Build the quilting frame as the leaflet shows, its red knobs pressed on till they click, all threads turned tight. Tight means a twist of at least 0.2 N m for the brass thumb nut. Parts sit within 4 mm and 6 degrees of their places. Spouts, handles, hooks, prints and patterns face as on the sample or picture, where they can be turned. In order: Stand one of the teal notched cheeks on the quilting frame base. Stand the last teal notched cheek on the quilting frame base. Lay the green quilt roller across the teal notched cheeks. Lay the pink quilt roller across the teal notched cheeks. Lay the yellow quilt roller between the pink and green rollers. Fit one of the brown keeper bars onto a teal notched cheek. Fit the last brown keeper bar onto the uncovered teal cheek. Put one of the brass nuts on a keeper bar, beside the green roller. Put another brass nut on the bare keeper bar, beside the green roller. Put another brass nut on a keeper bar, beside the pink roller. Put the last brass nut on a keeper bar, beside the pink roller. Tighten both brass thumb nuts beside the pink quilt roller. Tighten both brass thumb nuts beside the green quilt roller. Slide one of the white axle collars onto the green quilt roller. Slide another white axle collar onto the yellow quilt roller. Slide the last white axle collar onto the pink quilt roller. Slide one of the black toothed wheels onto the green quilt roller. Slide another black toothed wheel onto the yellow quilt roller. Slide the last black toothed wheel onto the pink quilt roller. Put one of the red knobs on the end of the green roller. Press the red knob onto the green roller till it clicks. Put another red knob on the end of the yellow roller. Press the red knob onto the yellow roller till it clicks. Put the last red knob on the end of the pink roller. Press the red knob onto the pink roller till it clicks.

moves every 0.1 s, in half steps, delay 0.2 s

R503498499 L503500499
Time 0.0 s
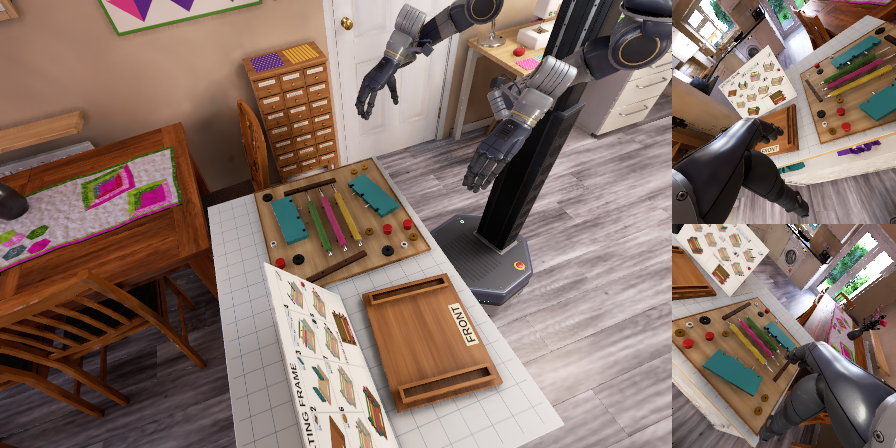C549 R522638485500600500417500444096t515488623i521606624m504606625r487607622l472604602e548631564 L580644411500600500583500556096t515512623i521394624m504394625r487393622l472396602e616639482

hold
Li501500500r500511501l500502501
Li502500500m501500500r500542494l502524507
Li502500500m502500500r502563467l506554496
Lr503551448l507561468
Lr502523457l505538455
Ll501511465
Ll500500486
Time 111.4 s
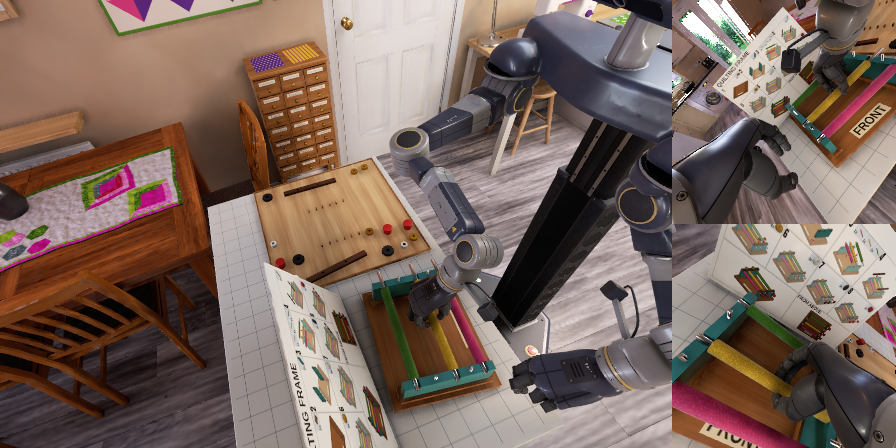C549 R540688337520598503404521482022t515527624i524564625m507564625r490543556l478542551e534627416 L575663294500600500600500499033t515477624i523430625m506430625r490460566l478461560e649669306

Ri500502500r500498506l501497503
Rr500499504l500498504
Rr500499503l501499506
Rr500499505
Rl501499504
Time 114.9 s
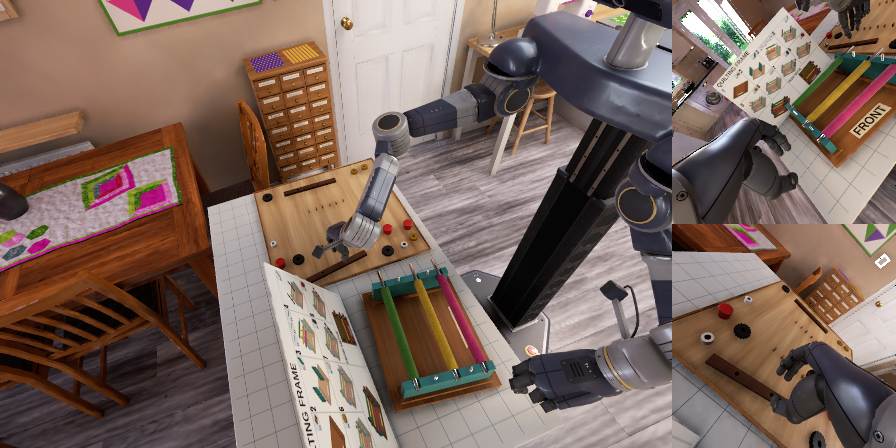C549 R485695392500600500453500588030t515524624i524569625m506569625r490540566l478539560e526630440 L575663294500600500600500499033t515477624i523430625m506430625r490460566l478461560e649669306

hold
R501506502
R501514502
R501526502
R501534502500500500500
R501534502
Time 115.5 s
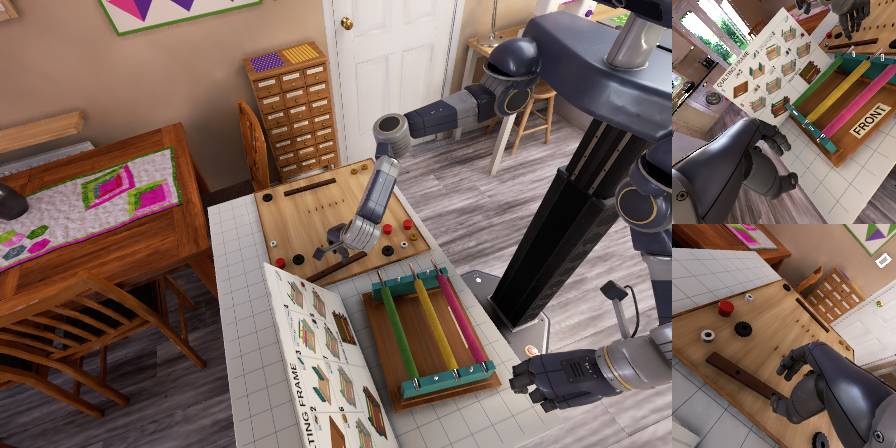C549 R485697392500600500453500588030t515524624i524569625m506569625r490540566l478539560e527633439 L575663294500600500600500499033t515477624i523430625m506430625r490460566l478461560e649669306

R501530502t500503500i500497500m500496500
R501524502t500511500i500489500m500488500
R503516503i500489500
R501508502t500509500i499495500m500495500
Rt500500499
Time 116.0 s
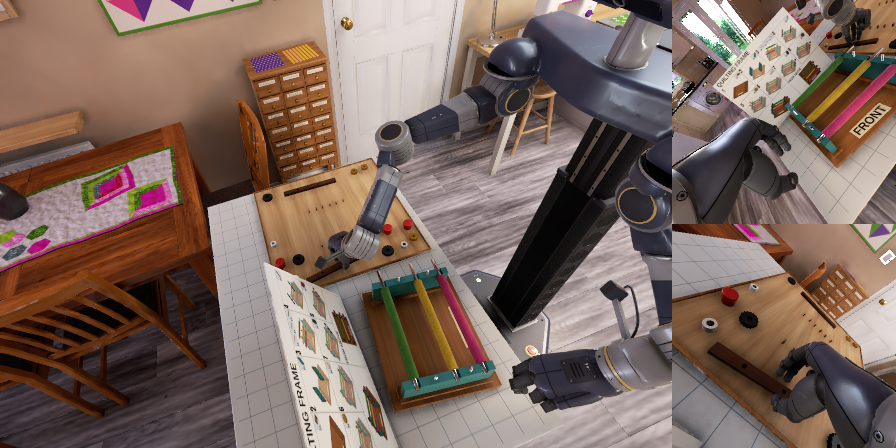C549 R485705392500600500453500588022t515528624i524565625m506564625r490540566l478539560e528636438 L575663294500600500600500499033t515477624i523430625m506430625r490460566l478461560e649669306

Rt501508497i499497498m500495497r500500499l501500499
Rt502516495i499492498m500491496r500500497l501500497
Rt503521493i499490497m500490495
Rr500500497l501500497
Rt502521493m499489496r500500497l501501497
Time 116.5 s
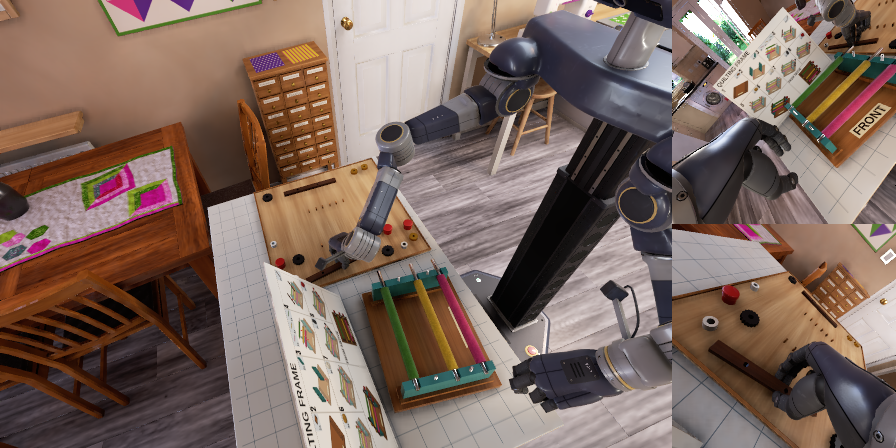C549 R485706392500600500453500588014t515531624i524560625m506560625r490540565l479539559e528637438 L575663294500600500600500499033t515477624i523430625m506430625r490460566l478461560e649669306

hold
R501500502r500500497l500500498
R501490502r500501497l500500498
R503476503
R508456500500496500500e491474510
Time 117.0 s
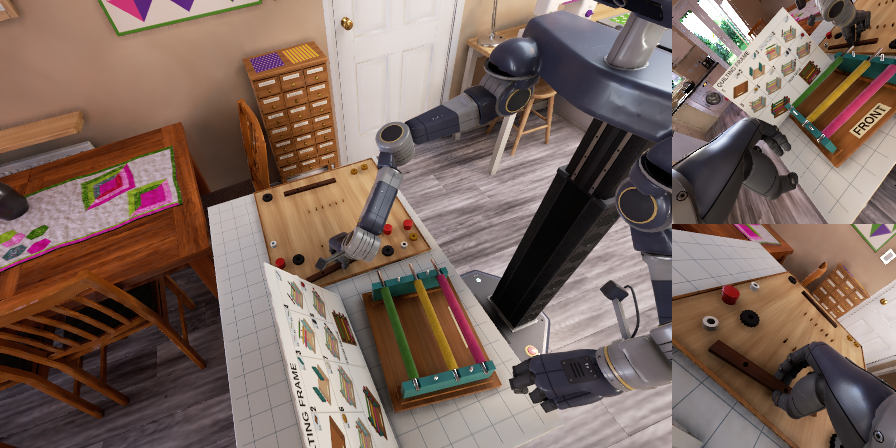C549 R485706392500600500453500588013t515532624i524560625m506559625r490540560l479540554e528637438 L575663294500600500600500499033t515477624i523430625m506430625r490460566l478461560e649669306

R516440496500490500500r500501498l500501498e488466513
R530434488500478500500e489468518
R545436480500468500500e490470520
R549442474500464500500r500501499l500501499e492474512
R547448474500464500500e494474507
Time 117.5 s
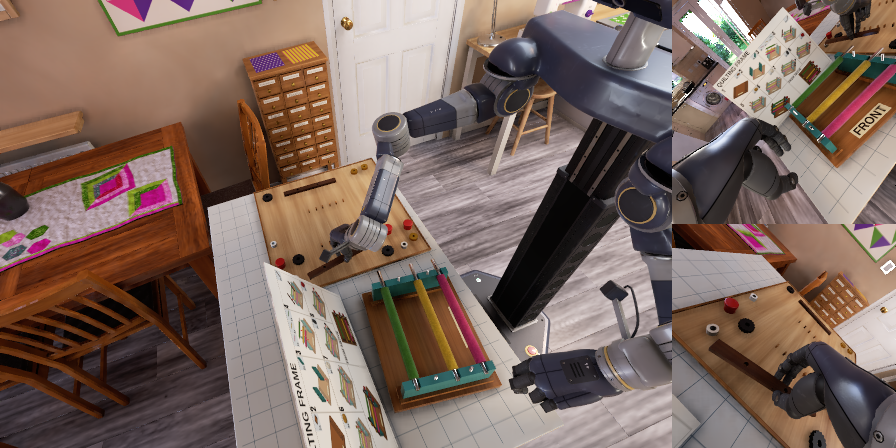C549 R489694390500600500446500584013t515532624i524560625m506559626r490541557l478541551e526630441 L575663294500600500600500499033t515477624i523430625m506430625r490460566l478461560e649669306

R546456471500462500500e495472503
R544460469501462498500
R542464468501462498500
R542466468500462500500
R540468468498462499500
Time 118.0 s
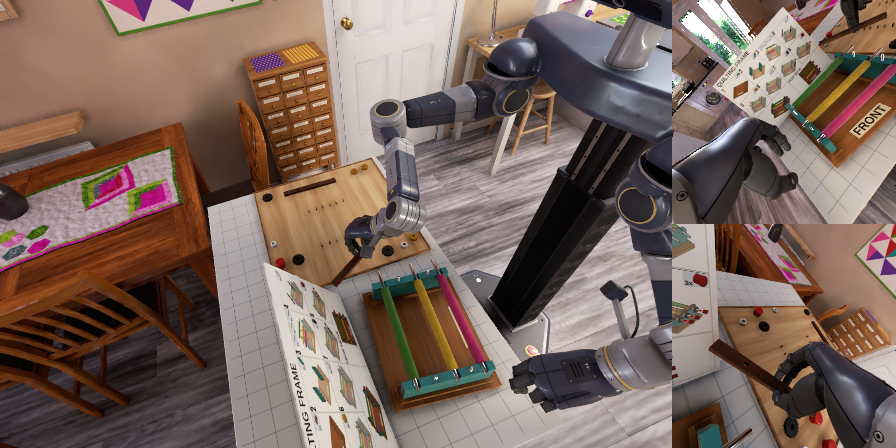C549 R501681382500600500420500560013t515532624i524560625m506559626r490542556l478542551e524623444 L575663294500600500600500499033t515477624i523430625m506430625r490460566l478461560e649669306

R539472465498462499500
R537474465500462500500e500482492
R537474465500464500500e500480492
R535478464500464500500e500484492
R535480464500462500500e500484492
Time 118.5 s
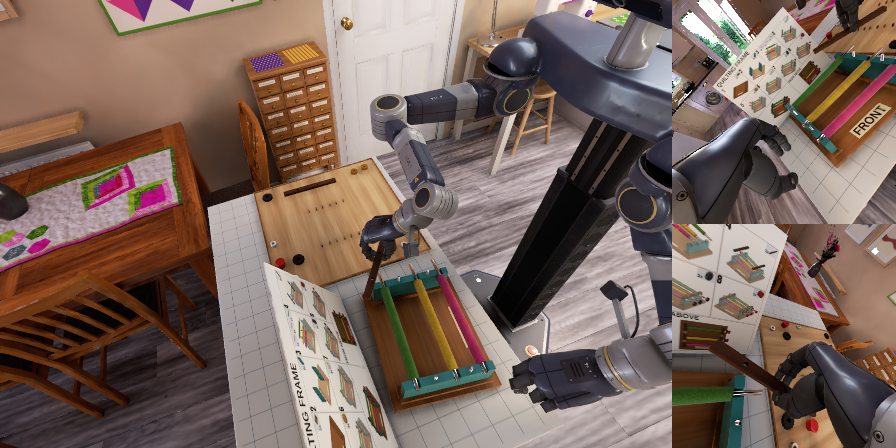C549 R512672372500600500404500527013t515532624i524560625m506559626r490542556l478542551e524618442 L575663294500600500600500499033t515477624i523430625m506430625r490460566l478461560e649669306

R533480464498462499500
R531480463498462499500
R529482463500462500500
R529484463500462500500
R527486462498462499500e503490490
